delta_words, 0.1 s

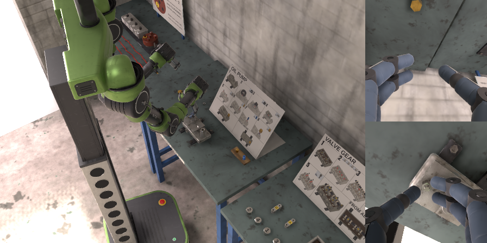R -89 1581 1459, 1 100 0, 96 -1 -29, 13, tips 0 -16 146, 12 14 147, -12 14 147. L -162 1434 1702, 28 88 38, -69 -8 72, 32, tips 0 25 145, 12 -24 147, -12 -24 147. Base. Camera 2517, -6 75 66, 100 8 0

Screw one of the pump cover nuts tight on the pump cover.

R left 1 down 3 near 1 ccw 37 open 1t500501500i500500500m500500500 L right 0 open 1t500500500i500501500m500500500 B500500500
